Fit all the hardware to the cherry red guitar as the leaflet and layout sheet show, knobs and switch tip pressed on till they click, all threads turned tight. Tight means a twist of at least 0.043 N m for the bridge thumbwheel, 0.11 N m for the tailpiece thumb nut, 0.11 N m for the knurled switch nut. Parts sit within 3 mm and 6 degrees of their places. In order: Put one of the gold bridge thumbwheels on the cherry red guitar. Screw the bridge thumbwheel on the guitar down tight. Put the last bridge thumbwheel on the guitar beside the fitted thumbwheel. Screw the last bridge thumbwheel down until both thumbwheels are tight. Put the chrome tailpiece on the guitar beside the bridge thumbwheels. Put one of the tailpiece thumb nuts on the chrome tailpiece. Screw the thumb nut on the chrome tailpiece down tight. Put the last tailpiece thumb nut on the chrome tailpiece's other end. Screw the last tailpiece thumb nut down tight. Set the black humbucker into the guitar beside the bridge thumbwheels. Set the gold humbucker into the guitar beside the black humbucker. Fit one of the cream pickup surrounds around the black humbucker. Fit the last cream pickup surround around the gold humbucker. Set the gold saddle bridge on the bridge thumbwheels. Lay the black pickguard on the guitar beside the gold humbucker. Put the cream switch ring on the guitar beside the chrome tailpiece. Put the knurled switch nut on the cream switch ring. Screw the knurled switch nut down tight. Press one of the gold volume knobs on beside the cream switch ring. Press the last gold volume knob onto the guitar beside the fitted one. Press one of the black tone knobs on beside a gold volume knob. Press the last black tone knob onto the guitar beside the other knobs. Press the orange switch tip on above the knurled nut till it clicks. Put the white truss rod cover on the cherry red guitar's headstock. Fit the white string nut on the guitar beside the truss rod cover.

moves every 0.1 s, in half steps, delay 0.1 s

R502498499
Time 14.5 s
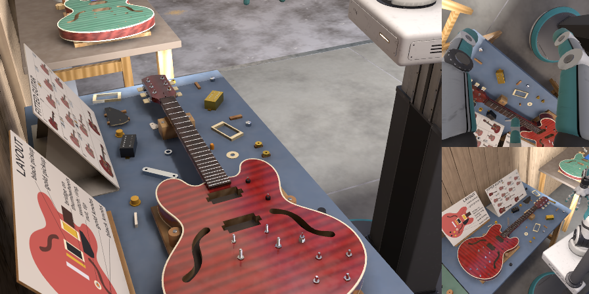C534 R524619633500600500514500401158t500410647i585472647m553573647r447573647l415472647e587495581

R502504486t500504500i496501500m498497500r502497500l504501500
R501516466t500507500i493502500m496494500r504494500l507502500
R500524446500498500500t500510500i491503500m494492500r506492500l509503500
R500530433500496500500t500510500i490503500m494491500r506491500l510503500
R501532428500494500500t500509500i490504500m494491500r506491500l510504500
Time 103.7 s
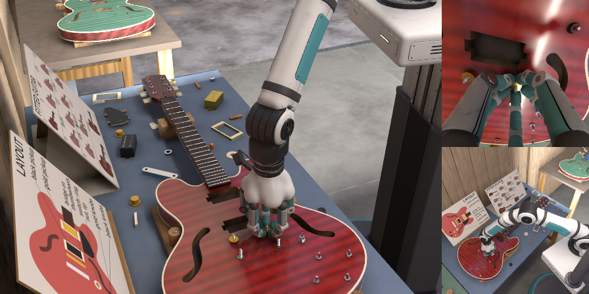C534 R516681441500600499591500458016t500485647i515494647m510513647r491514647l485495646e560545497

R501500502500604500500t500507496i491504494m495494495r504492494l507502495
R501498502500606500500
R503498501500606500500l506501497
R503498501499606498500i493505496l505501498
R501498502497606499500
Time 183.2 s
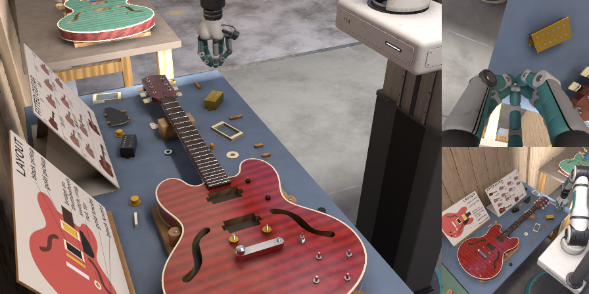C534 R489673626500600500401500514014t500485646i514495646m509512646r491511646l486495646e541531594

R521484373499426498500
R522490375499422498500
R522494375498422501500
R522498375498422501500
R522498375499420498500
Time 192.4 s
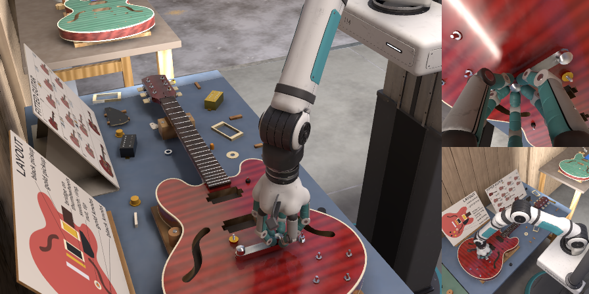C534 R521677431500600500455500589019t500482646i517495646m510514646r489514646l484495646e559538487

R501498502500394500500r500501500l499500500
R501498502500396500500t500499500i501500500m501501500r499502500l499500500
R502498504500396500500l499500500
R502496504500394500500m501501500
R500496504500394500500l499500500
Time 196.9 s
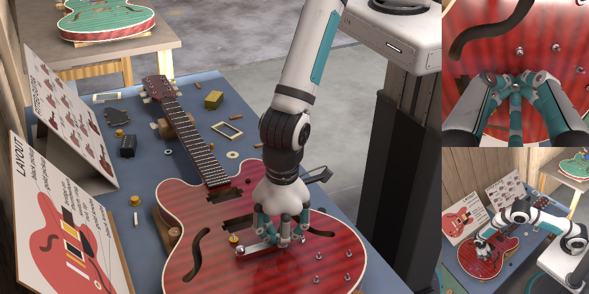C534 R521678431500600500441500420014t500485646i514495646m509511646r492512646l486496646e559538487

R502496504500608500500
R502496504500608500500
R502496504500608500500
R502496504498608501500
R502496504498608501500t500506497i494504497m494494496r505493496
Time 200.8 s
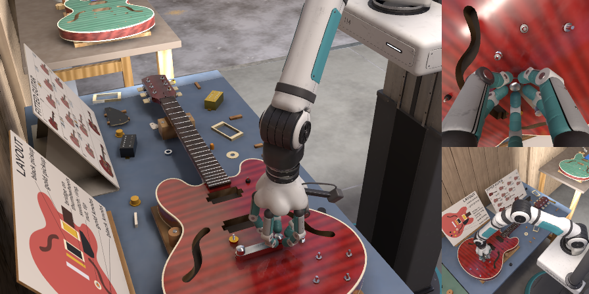C534 R521677431500600500410500456024t500480647i519494647m512516646r489516646l481494646e559537487

R502498504500394500500
R501498502500394500500
R501498502500394500500
R501496502500396500500
R502498504500396500500
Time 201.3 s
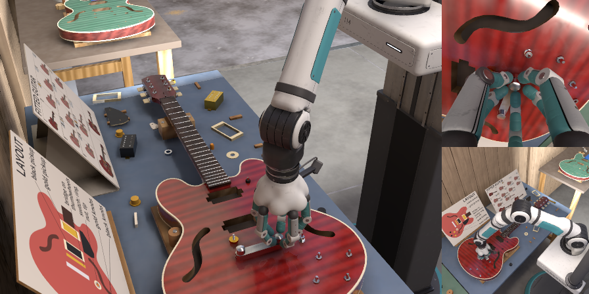C534 R521677431500600500486500401024t500480647i519494647m512516646r489516646l481494646e559537487

R502498504500394500500
R501498502500394500500
R501498502500394500500
R501498502501394502500
R502498504501396502500
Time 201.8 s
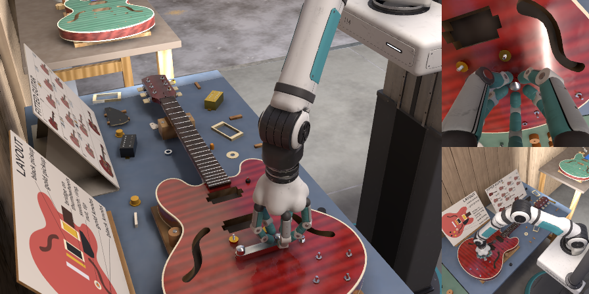C534 R521677431500600500574500433024t500480647i519494647m512516646r489516646l481494646e559538487

R502498504500396500500
R500498504500394500500
R499498503500394500500
R501498502500410500500
R501498502500434500500
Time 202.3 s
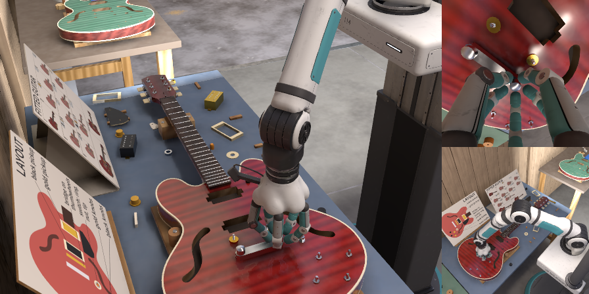C534 R521677431500600500598500522024t500480647i519494647m512516646r489516646l481494646e559538487

R502498504500460500500
hold
hold
hold
R501498502498506501500t500504500i496501500m498497500r502497500l503501500
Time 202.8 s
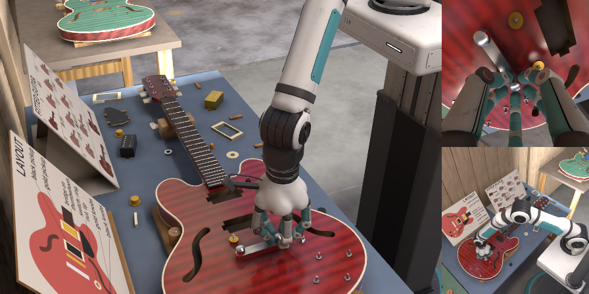C534 R521677431500600501589500545024t500480647i519494647m512516646r489516646l481494646e559538487

R501498502498514501500t500505500i495501500m497496500r502496500l504502500
R501498502500530500500t500505500
R502498504500550500500t500505500i495502500m497496500r503496500l505502500
R502498504500576500500t500501499i499501499m499499499r501499499l501500499
R502498504500598500500t500504498i494502497m496496497r503495497l505501497
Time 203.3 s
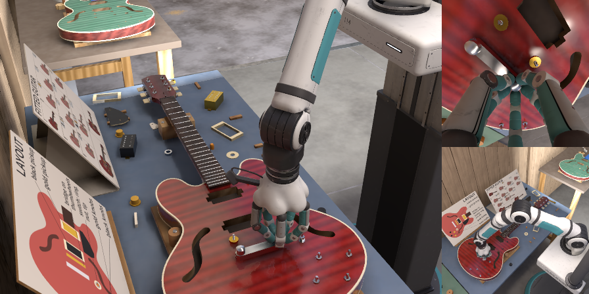C534 R521677431499600500598501517016t500485647i515495647m510513647r491513647l485495647e559538487

R502498504499606498500t500507496i490504494m494493494r506492494l509502495
R501496502498608501500i491504495r505492495l508502495
R501496502500608500500m495494496
R503496501500608500500t500505497l507502496
R501496502500610500500
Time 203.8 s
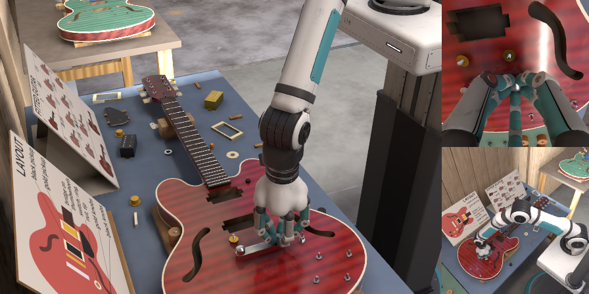C534 R521677431500600500570500428014t500486646i514495646m509512646r491512646l486496646e559538487

R501496502498610501500
R501496502498608501500
R501496502500608500500
R501496502500608500500
R501496502500608500500
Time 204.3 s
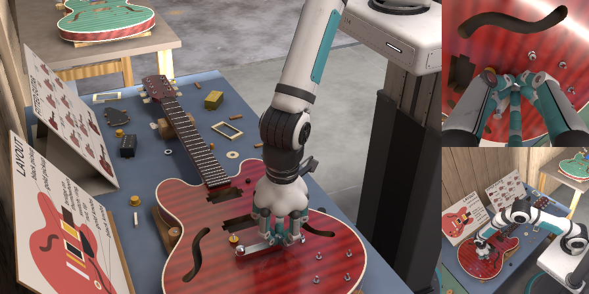C534 R521677431500600500477500403014t500485646i514495646m509512646r491512646l486496646e559538487

R501496502498608501500
R501496502498608501500
R501496502498608501500
R501496502500610500500
R501496502500610500500
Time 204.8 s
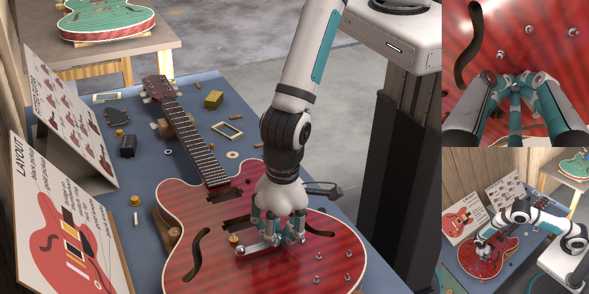C534 R521677431499600500406500467014t500485646i514495646m509512646r491512646l486495646e559538487

R501496502498608501500
R502496504498608501500
R502496504500608500500
R501496502499608498500
R502496504498608501500
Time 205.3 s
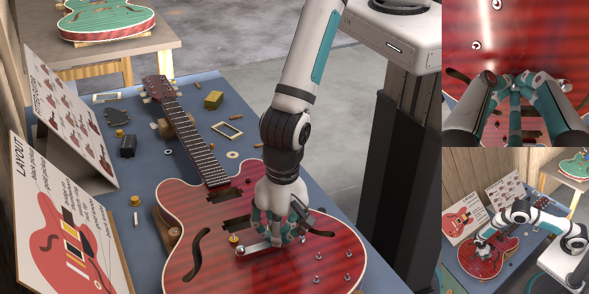C534 R521677431500600501421500561014t500485646i514495646m509512646r491512646l486496646e559538487

R502496504498610501500
R502496504500608500500
R502496504500606500500
R502496504500592500500
R502496504500570500500
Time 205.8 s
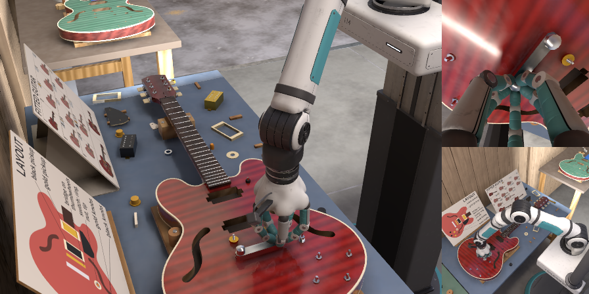C534 R521677431500600500507500600014t500485646i514495646m509512646r491512646l486496646e559538487

R501496502500542500500
hold
hold
R502496504500496500500i493503496m496495497r505494496l505502497
R502496504500490500500t500502499i497501498m498498499r502497498l502501499
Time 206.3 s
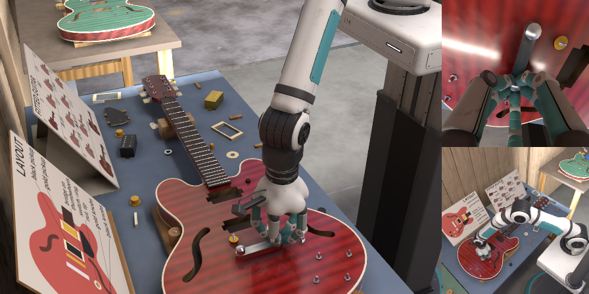C534 R521677431500600500532500595014t500485646i514495646m509512646r491512646l486496646e559538487

R502496504500474500500t500499500i501500500m500501500r500501500l499500500
R502496504498456501500
R502496504498430501500t500499500m501501500r500501500l499500500
R501496502500408500500t500499500i500499500r499501500l499500500
R501496502500396500500t500498500i502499500m502502500r498502500l498499500
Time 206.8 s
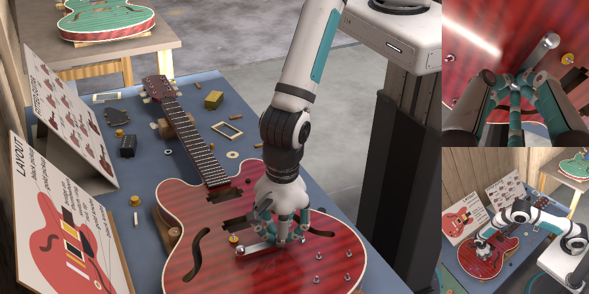C534 R521677431500600500490500600017t500483647i516495647m509514646r490513646l484495646e559537487

R501496502500394500500l498499500
R502496504500394500500t500498500m501501500
R502496504500394500500i502499500m501501500r499501500
R501496502500394500500t500499500r500501500l499500500
R501498502500396500500t500499500r500501500
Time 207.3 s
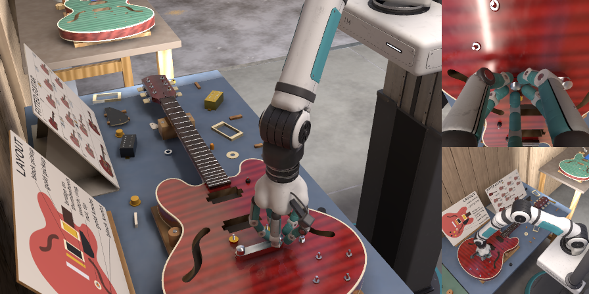C534 R521677431500600500412500548022t500481647i518494647m511515646r488515646l482494646e559537487

R501498502500396500500
R502498504500394500500l499500501
R502496504500394500500
R501498502500394500500
R501498502500394500500
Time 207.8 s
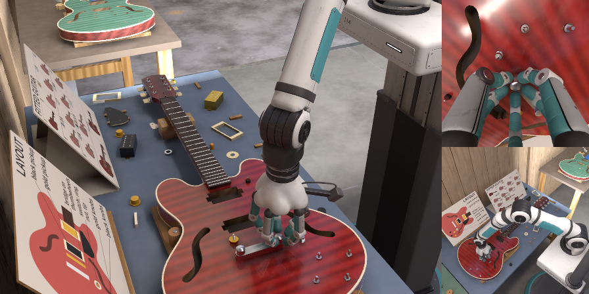C534 R521677431500600500411500455023t500480647i519494647m511516646r488516646l481494647e559537487

R501498502500394500500
R502496504500394500500
R502498504500394500500
R502498504500394500500
R501498502500396500500
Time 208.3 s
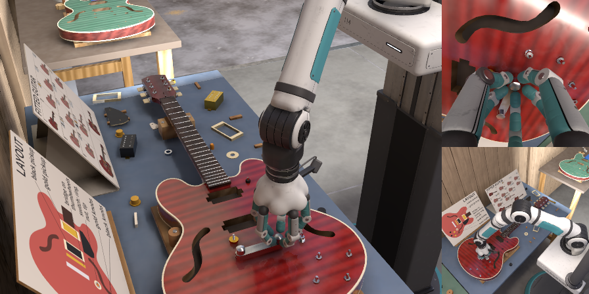C534 R521677431500600500488500401023t500480647i519494647m511516646r488516646l481494647e559537487

R501498502500396500500
R501498502500394500500
R501498502498394501500
R502500504498394501500
R502500504501394502500
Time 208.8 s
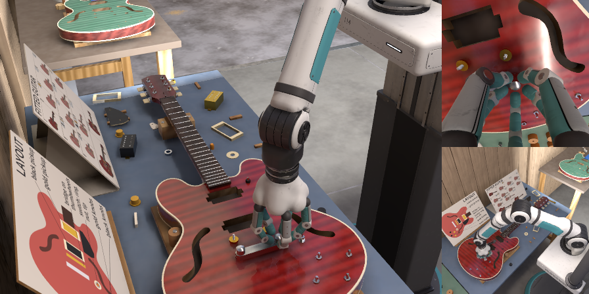C534 R521677431500600500575500434023t500480647i519494647m511516646r488516646l481494647e559538487

R502500504501394502500
R501498502500394500500
R499498503500394500500
R499498503500410500500
R502498504500434500500
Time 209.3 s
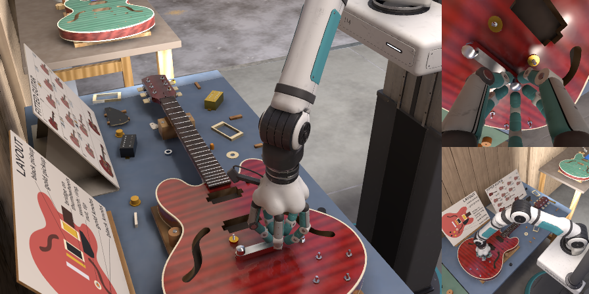C534 R521677431500600500597500524023t500480647i519494647m511516646r488516646l481494647e559538487

R502498504500460500500
hold
R501498502500496500500
hold
Ri499500500l501500500
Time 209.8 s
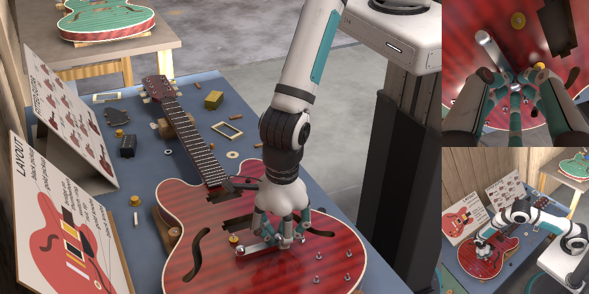C534 R521677431500600500588500547023t500480647i519494647m511516646r488516646l481494647e559538487

R502498504500504500500t500504500i496502500m498497500r502497500l504501500
R502498504500510500500t500505500i495502500r503496500l506502500
R502498504498524501500t500505500i495502500m498496500
R501498502498542501500t500505500i495501499m497496500r503496500l505502499
R501496502500568500500t500501500i498501499m500499500r501499500l503501499
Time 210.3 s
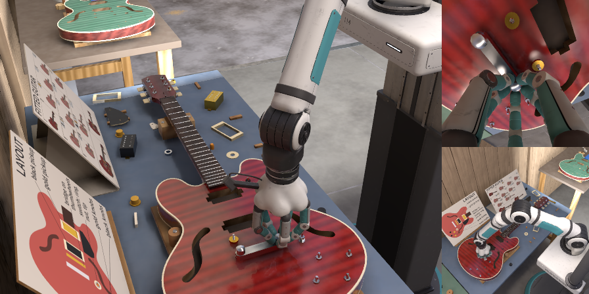C534 R521677431500600500593500536016t500484647i515495647m510513647r491513647l485496648e559538487

R502498504500590500500t500506496i490504494m495494495r505492495l510502494
R502498504500604500500t500511493i484506490m490488490r509486490l517504490
R502498504500608500500t500514491i480507487m488485488r511483487l521505487
R501496502500610500500l520505487
R501496502498610501500
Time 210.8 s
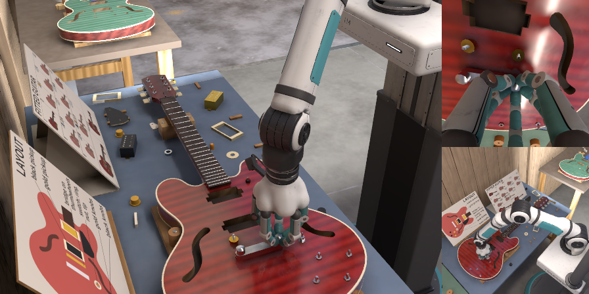C534 R521678431500600500588500452013t500486646i513496646m509512645r492512646l487496647e559538487

R501496502498608501500
R501496502500608500500l519505488
R501496502500610500500
R501496502498610501500
R501496502498610501500
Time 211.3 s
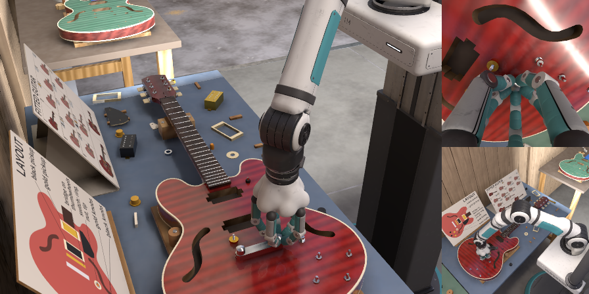C534 R521678431500600500506500400012t500486646i513496646m509511645r492512646l487496646e559538487

R501496502499608498500
R501496502499608498500
R501496502500610500500
R501496502498610501500
R501496502498608501500
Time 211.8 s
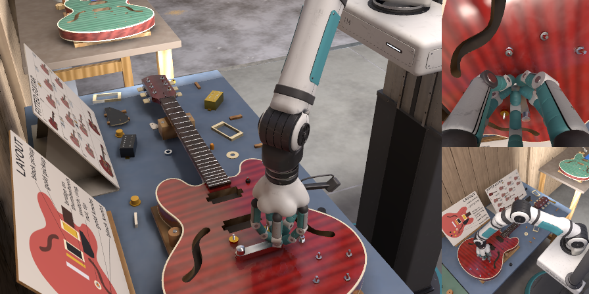C534 R521678431500600500419500442012t500486646i513496646m509511645r492512646l487496647e559538487

R501494502500608500500
R501496502500610500500
R501496502500610500500
R501494502500610500500
R501496502500610500500
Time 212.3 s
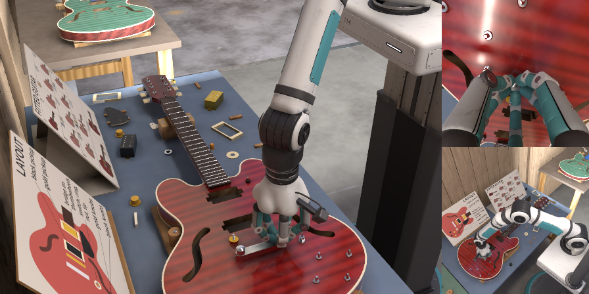C534 R521678431500600500407500537013t500486646i513495646m509511645r492512646l487496646e559538487

R501494502498610501500m488488490r509483488l520503488
R501494502499608503500i482509488l521501488
R502494504500608500500i483511488m485490490r506481488l521498488
R502494504500610500500i484512488m485491490r505480488l522496488
R502494504500600500500i485513488m483492490r503479488l522494488
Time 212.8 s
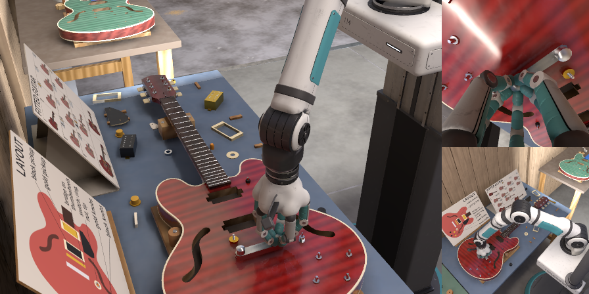C534 R521678431500600500481500598012t500486646i511492646m511509645r495514646l486500646e559538487

R502494504500580500500i486515488m483493490
R502494504500554500500i487517489m481494490r501478488
R504496503500526500500r501477487l520504487
R505504502500508500500t500506497i489504494m494491494r507489493l513509492
Rt500501499i495501497m499496498r504494496l507506495
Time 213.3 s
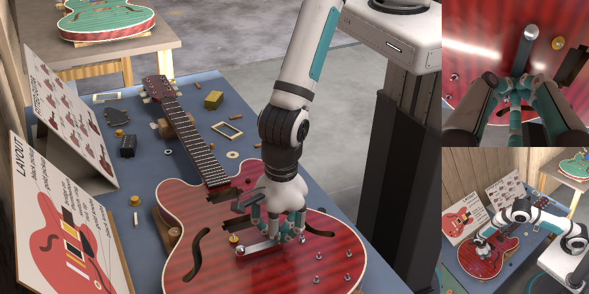C534 R521676431500600500533500595006t500491643i509498644m505509643r493510645l490493645e559537487

Rt500499500i497500498m500498499r502496498l505505497
Rt500497501i500499499m501500500r500498499l502503498
Rt500483504i514495503m509512503r491510502l487498502
R502502504t500472503i531490503m519526503r480525502l469491502
R502500504t500464502i532490502m521530502r480526502l468490502
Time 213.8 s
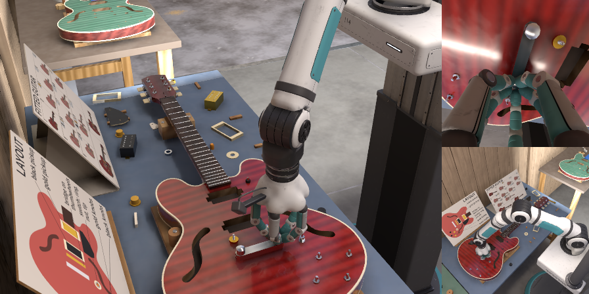C534 R521676431500600500533500594019t500481646i515495645m510514645r491513645l485495645e559537487

R499488507i529490500m517523500r482524500l471491500
R496472511t500485499i516494499
R482464527500496500500r495507500
R461464556500488500500i503499500
R440470580500480500500t500499500
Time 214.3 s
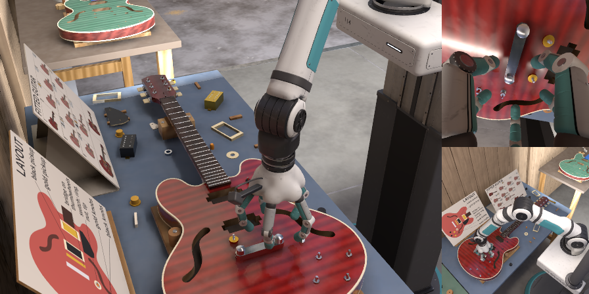C534 R518671434500600500531500595085t500450646i548484646m530541646r470541646l452485646e559534490

R427478595500470500500
R423486600500460500500
R422490602500452500500
R423494604501446502500
R422496602501444502500
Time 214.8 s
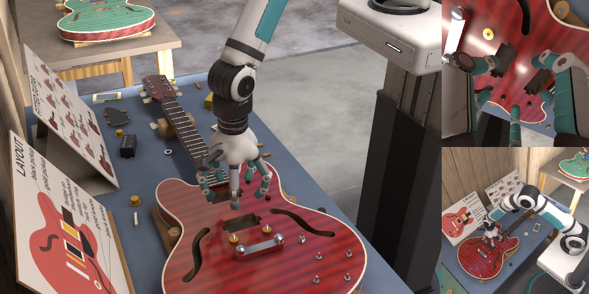C534 R498667459500600499497501600086t500449646i548484647m530541646r470541647l451484646e550528503

R422496602501444502500
R422498602502446499500
R420498603502446499500
R420498603501444502500
R422498602501444502500
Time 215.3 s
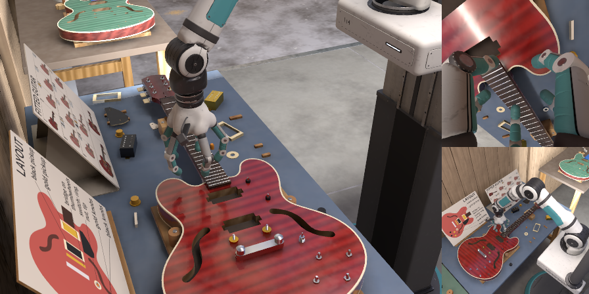C534 R476667485501600500448500586086t500449646i548484647m530541646r470541647l451484646e539530517

R422498602501446502500
R422498602500446500500
R422498602500444500500
R422502602501444502500
R422506602501446502500
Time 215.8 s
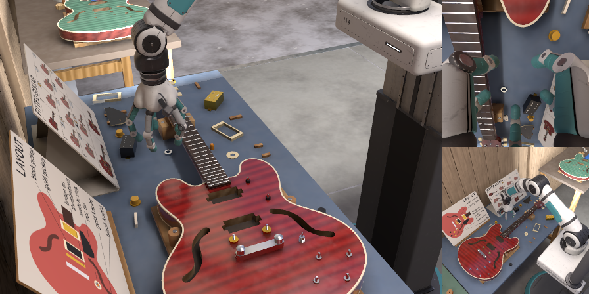C534 R454667512500600500413501549086t500449646i548484647m530541646r470541647l451484646e529536531

R421510601501448502500
R423516600501450502500
R427526595501456502500
R437542583500466500500
R455552561500476500500
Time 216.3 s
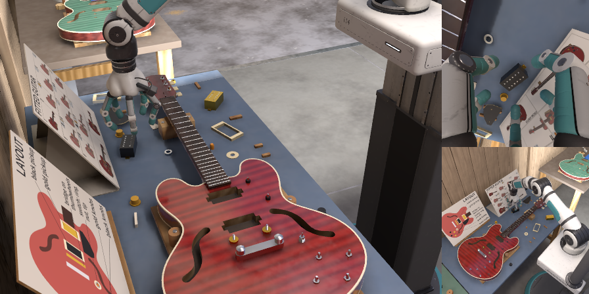C534 R432672537500600500400500507086t500449646i548484647m530541646r470541647l451484646e519552544

R479552529501488502500
R495538507502496504500
R502518499
hold
hold
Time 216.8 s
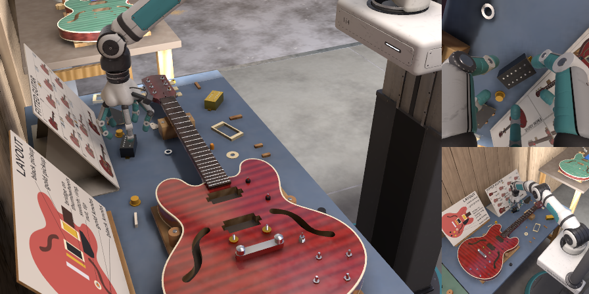C534 R428682543500600500400500499086t500449646i548484647m530541646r470541647l451484646e516567548

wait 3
R504498498
hold
hold
R502498499
hold
R503500501
R503506501500498500500
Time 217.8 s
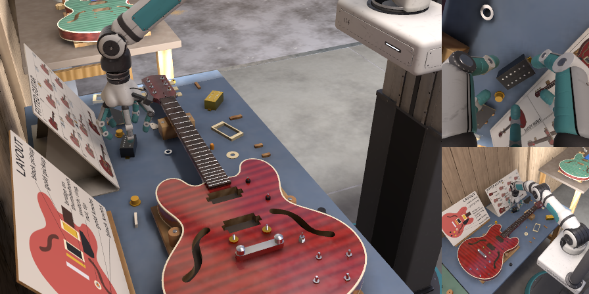C534 R428682543500600500400500499086t500449646i548484647m530541646r470541647l451484646e516567548

R503514501499496498500
R503522501
R501526502
R503528501
R503528501
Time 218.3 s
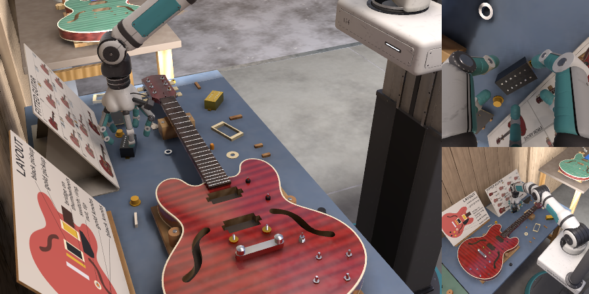C534 R428687543501600500400501497086t500449646i548484647m530541646r470541647l451484646e515572548

R503522501
R503516501
R503508501
hold
hold
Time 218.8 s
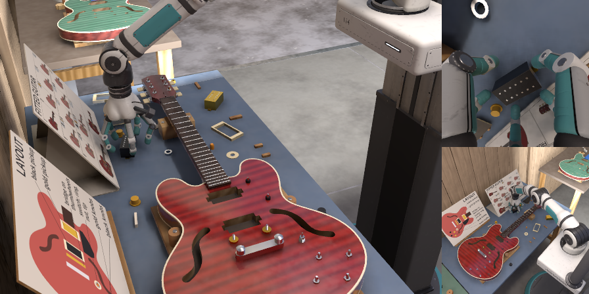C534 R428693543501600500400501497086t500449646i548484647m530541646r470541647l451484646e515577548

Rt500501500i499501500m499499500r501499500l501500500
Rt500505500i495502500m497497500r503496500l504501500
Rt500508500i492503500m495494500r505493500l508502500
Rt500511500i490503500m494492500r506491500l510503500
Rt500511500i489503500m493491500r507490500l511504500
Rt500511500i496501500m493491500r507490500l511504500
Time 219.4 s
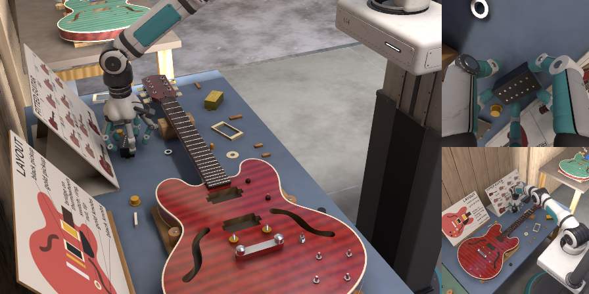C534 R428693543501600500400501497069t500458647i541487647m525535646r475534647l458486647e515577548

Rt500511500i501500500m493491500r507490500l499500500
Rt500512500i501499499m493491500r507490500l499499499
Rt500512500m499498500r500500499
Rt500507500i497501499m500499500r501498499l503501499
Rt500500498i492503498m498496498r503495497l509502498
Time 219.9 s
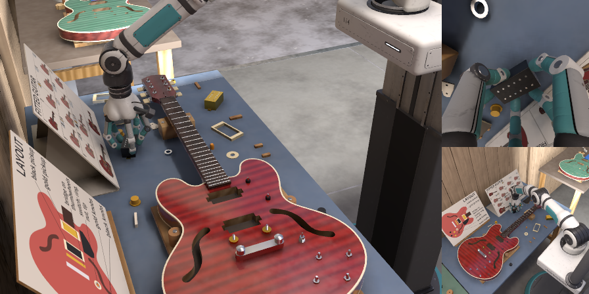C534 R428693543501600500400501497043t500474647i543486647m518526647r482525647l458487647e515577548

Rt500502497i487504497m494490496r508488495l513504497
Rt500504496i485504496m492488494r509487494l515504496
Rm494491495r507490495l513505496
Rt500506497i486505496m496493497r504492496
Rm498494498r503492497
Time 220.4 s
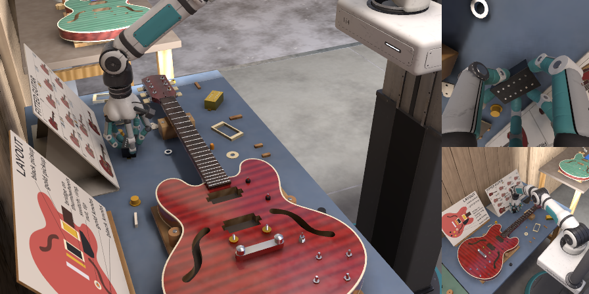C534 R428693543501600500400501497038t500473646i541486646m515523645r486523645l460487646e515577548

Rm499494498r502492497
Rr502491497
R503480501
R504458498498502501500
R515432481498508501500
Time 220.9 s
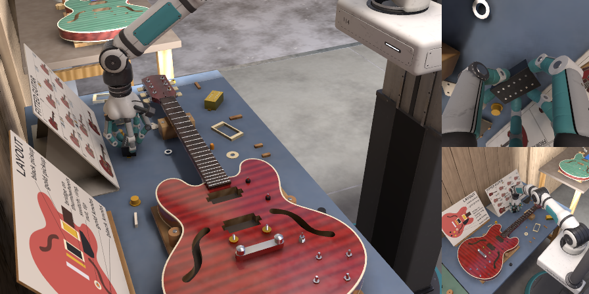C534 R428691543500600500400500497039t500473645i541487646m515523645r485523646l460487646e515576548

R533418463500514500500m500493497r501490496
R552422435502522499500
R569440416502532499500
R580460401499538498500
R581474399499542498500m501493498r501491497l513505496
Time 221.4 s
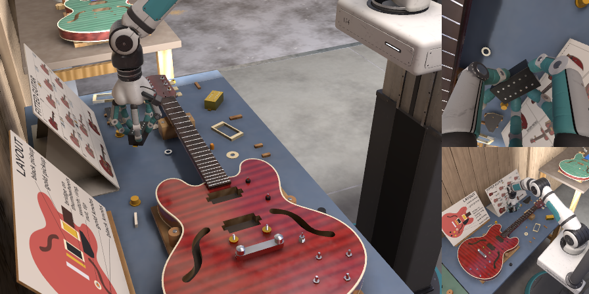C534 R440673528500600500402500517038t500473645i541487646m515523645r485522645l460487646e520551541

R583484398499542498500
R583490398499542498500
R584492399499542498500
R583494398500542500500
R583496398500542500500m501493498r500491497
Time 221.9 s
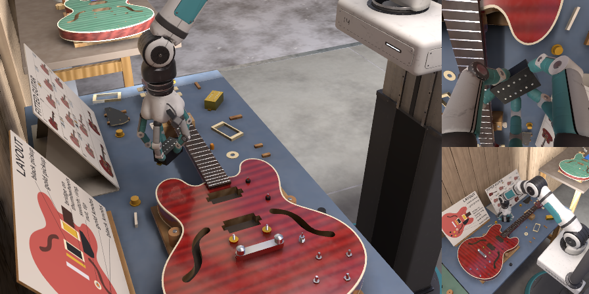C534 R462671501500600500416500553038t500473646i541487646m515523645r485522645l460487646e529537527

R584498399499542498500
R582498400497542499500
R581498399497542499500
R581498399497542499500i485505496m502493499r499491498l514505496
R582500400499540498500
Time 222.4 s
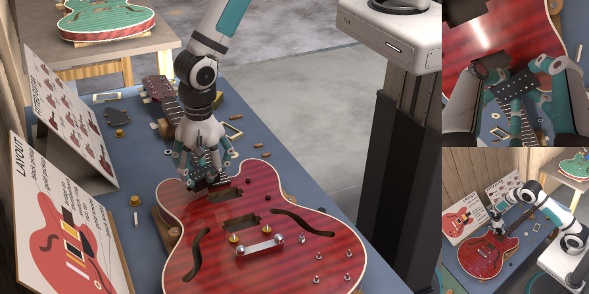C534 R485671473500600499442501582039t500473646i541487646m516523645r485522645l460487646e540531512

R577500405499534498500
R572502412499526498500
R554508434498516501500
R536512460498508501500
R518506482
